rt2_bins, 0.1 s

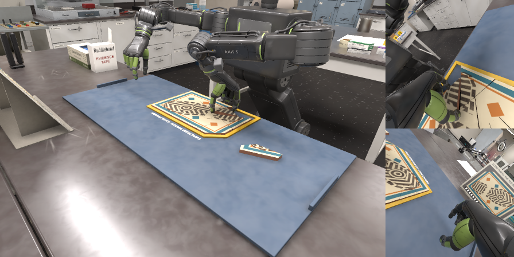R 483 -215 83, 1 0 -100, 88 48 1, 30, tips 15 15 125, 15 78 125, 6 44 74, -10 40 66, -22 39 60. L 366 127 30, 11 -3 -99, 92 -37 11, 39, tips 15 -10 124, 15 -82 125, 6 -45 64, -10 -42 58, -22 -41 52. Base. Camera 951 663 399, -56 -66 -49, -77 63 2

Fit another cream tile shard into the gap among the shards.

0 128 128 128 128 128 128 175 128 128 128 128 128 128 128 128 128 128 128 128 128 128 128 128 128 128 128 128 128 151 128 130 128 128 126 128 128 128 128 128 128 128 128 128 128 128 128 128
